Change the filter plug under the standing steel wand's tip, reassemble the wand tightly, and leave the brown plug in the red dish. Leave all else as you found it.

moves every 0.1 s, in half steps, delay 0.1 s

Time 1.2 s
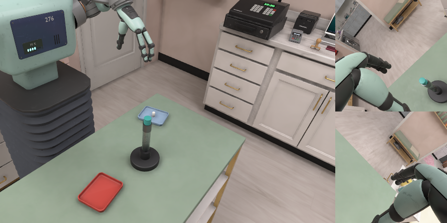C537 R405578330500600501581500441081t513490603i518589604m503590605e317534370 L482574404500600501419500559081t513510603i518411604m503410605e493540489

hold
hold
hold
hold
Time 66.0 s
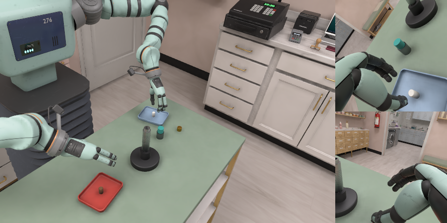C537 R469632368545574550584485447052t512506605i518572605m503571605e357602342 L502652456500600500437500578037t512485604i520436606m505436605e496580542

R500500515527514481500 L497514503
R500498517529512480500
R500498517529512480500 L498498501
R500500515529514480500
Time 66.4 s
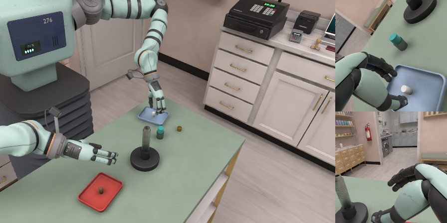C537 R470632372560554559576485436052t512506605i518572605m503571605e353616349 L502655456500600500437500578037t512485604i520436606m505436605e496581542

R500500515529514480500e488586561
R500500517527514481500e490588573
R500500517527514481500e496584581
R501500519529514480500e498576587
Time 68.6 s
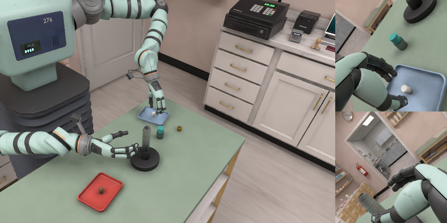C537 R484636388583500556556500417052t512506605i518572605m503571605e364652396 L502655456500600500437500578037t512485604i520436606m505436605e496581542

hold
hold
L493506499t501494500i500506500m500505500
L489516500
L492518501i500506500m500505500
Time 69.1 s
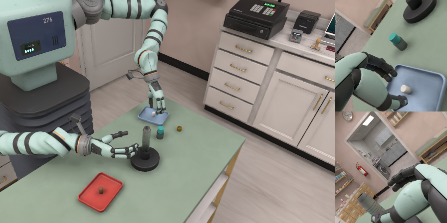C537 R484636388583500556556500417052t512506605i518572605m503571605e364652396 L501657456500600500437500578031t512483605i520439606m505439605e496583542

L496516500t500496500i500506500m500505500
L497508499t500496500i500506500m500505500
Lt500496500i500506500m500505500
Lt500496500i500506500m500505500
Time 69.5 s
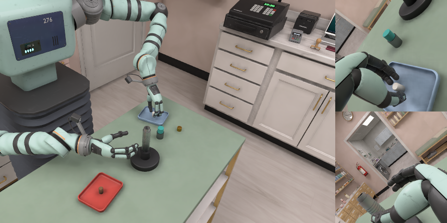C537 R484636388583500556556500417052t512506605i518572605m503571605e364652396 L501660456500600500437500578019t513478605i520447606m505445605e496585541

Lt500496500i500506500m500505500
Lt500495500i500507500m500505500
Lt500495500i500507500m500505500
Lt500495500m500505500
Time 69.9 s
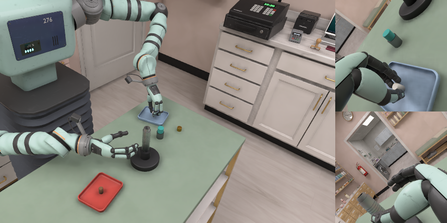C537 R484636388583500556556500417052t512506605i518572605m503571605e364652396 L501660456500600500437500578008t513473605i520454606m505451605e496585541

Lt500498499m500501499
Lt500494498i499504498m500502498
Lt500492497m500503498
Lt501491498i499504499
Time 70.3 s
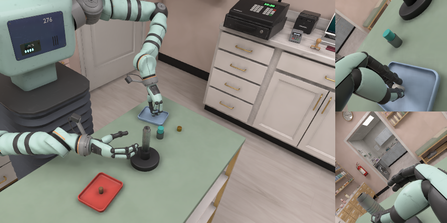C537 R484636388583500556556500417052t512506605i518572605m503571605e364652396 L501660456500600500437500578005t513472605i521457606m505452605e496585541

Lt501492498m500504499
L498494501
L498480501t500496499i499502499
L497462497500502500500
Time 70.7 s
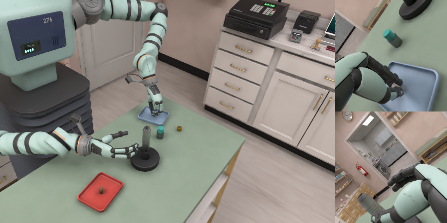C537 R484636388583500556556500417052t512506605i518572605m503571605e364652396 L501659456500600500437500578003t513471604i521458606m505451606e496584542

L495442483500510500500
L495428465500518500500t501494498i500499500
L494434447498526501500
L494444436497534499500
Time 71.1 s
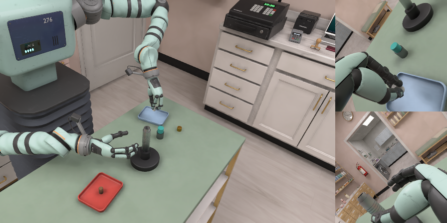C537 R484636388583500556556500417052t512506605i518572605m503571605e364652396 L501647451500600500445500583003t512472605i520460605m505452606e498577539

L493450434497536499500
L493450434497536499500
L494450436497534499500
L492452437497534499500
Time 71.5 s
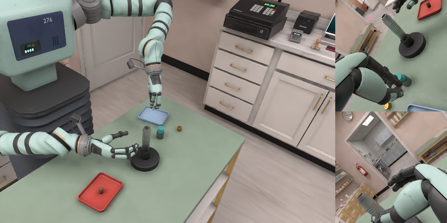C537 R484636388583500556556500417052t512506605i518572605m503571605e364652396 L500636436500600498469502595003t512472604i520459605m505452606e501573529

L491452435498536501500
L493452434498536501500
L493452434497534499500
L492456432497534499500t502493498m500505497
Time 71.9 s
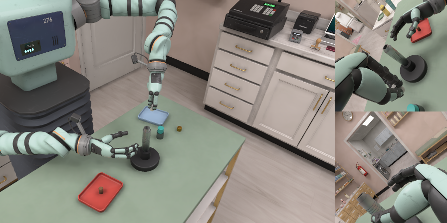C537 R484636388583500556556500417052t512506605i518572605m503571605e364652396 L498626421499600497496503600003t512472604i520459605m505452606e504569516

L491464424497534499500t502492498
L491476418497532499500
L491490424497526499500e496516420
L492502438497520499500e493518434
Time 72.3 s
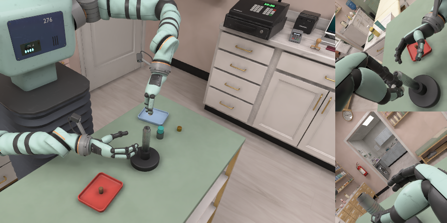C537 R484636388583500556556500417052t512506605i518572605m503571605e364652396 L497620404498600496521504598003t513471604i520459605m505452605e504572499

L495510461497512499500t502492498e494518457
L496514484
L499508498
hold
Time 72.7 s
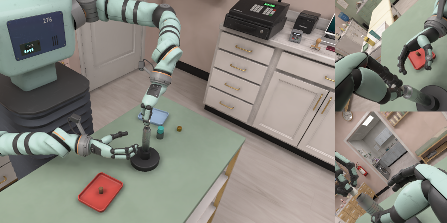C537 R484636388583500556556500417052t512506605i518572605m503571605e364652396 L496623397498600495528505596003t513471604i520459605m505452605e503574493

hold
hold
L496496500
L494498500
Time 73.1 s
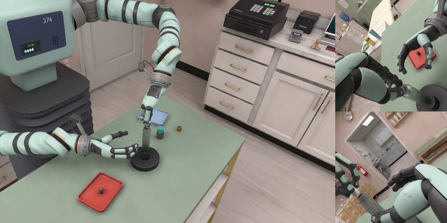C537 R484636388583500556556500417052t512506605i518572605m503571605e364652396 L496623397498600495528505596003t513471605i520459605m505452605e503574493

L496504500
L498508501
L498510501
L498510501
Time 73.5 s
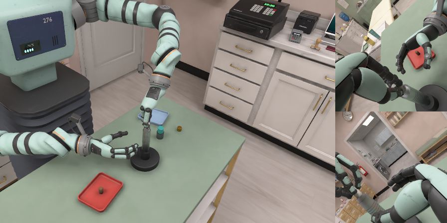C537 R484636388583500556556500417052t512506605i518572605m503571605e364652396 L496625396498600495528505596003t513471605i520459605m505451605e503576493

L496506501
hold
hold
hold
L498496501t501496499m500503499
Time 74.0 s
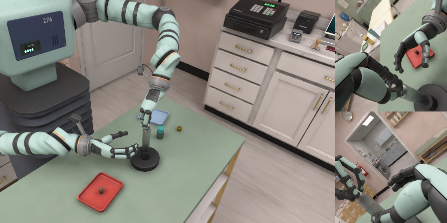C537 R484636388583500556556500417052t512506605i518572605m503571605e364652396 L496626397498600495528505596003t513471604i520459605m505451605e503576493

Lt499500500m500501500
L498494501t500501500i500499500m500499500
L498492501t500502500i500498501m500498500
L498478501t501502500i500496501m500498500
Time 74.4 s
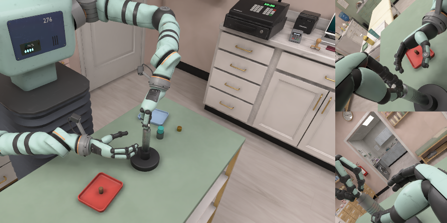C537 R484636388583500556556500417052t512506605i518572605m503571605e364652396 L496625396498600495528505596005t512473605i520460605m505450606e503576493

L500464504t501502500i501493502m500497500
L509462518t500507499i501486501m500492499
L522468534500498500500t500512500i501480500m500488500
L538486556502494499500t500510500
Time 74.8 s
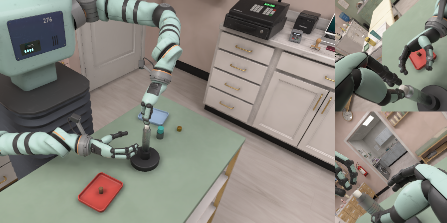C537 R484636388583500556556500417052t512506605i518572605m503571605e364652396 L497619399499600495527505596017t513477604i520451607m505444605e503572497

L551506572502490499500t500505500i500490499m500495500
L553526573503490501500t500501500
L549546569503488501500
L545558564504488499500
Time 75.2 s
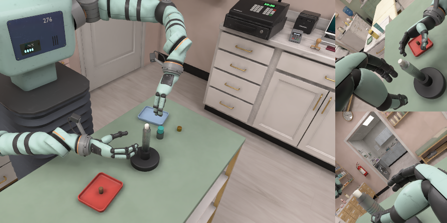C537 R484636388583500556556500417052t512506605i518572605m503571605e364652396 L509623414499600496521504598034t513484605i520438605m506437605e504575511

L541564559504488499500e496522545
L540568557504488499500e496522534
L540568557504488499500
L540566557502488499500
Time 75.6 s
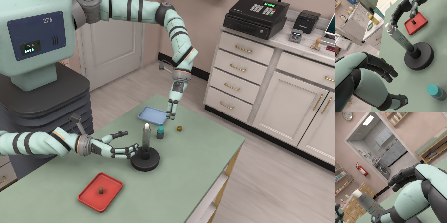C537 R484636388583500556556500417052t512506605i518572605m503571605e364652396 L519638427500600498511502599034t513484605i520438605m506437605e503580520

L538566556502488499500
L528562543502490499500
L519554527502492499500
L508540514
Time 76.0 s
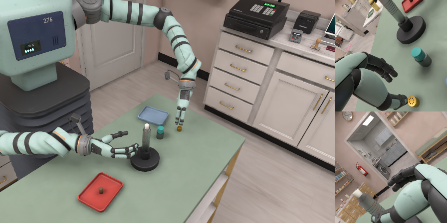C537 R484636388583500556556500417052t512506605i518572605m503571605e364652396 L526653437500600499503501600034t513484605i520438605m506437605e502588524

L499526503
L497512499
hold
L496496501
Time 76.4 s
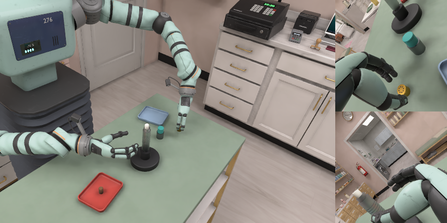C537 R484636388583500556556500417052t512506605i518572605m503571605e364652396 L527658438500600500502500600034t513484605i520438605m506437605e501590524

hold
L498498501t500496500i500503500m500503500
L500508500t500494500i500505500m500505500
L500518500t500494500i500506500m500505500
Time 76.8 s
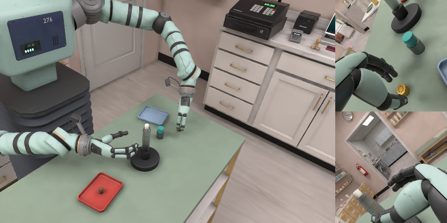C537 R484636388583500556556500417052t512506605i518572605m503571605e364652396 L527658439500600500502500600031t513482605i520439605m506439605e501591524

L497520499t500495500i500506500m500505500
L497518499t500495500i500506500m500505500
L498508501t500496500i500506500m500505500
Lt500496500i500506500m500505500
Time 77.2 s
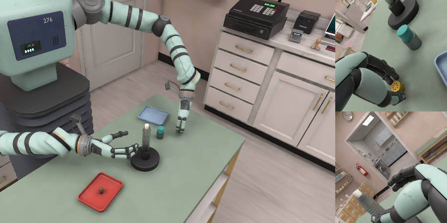C537 R484636388583500556556500417052t512506605i518572605m503571605e364652396 L528663439500600500502500600018t513476605i520446606m505445605e501593523

Lt500495500i500506500m500505500
Lt500500499i500501500m500505500
Lt500496499i499503499m500501499
Lt501491497i499505498m500502498
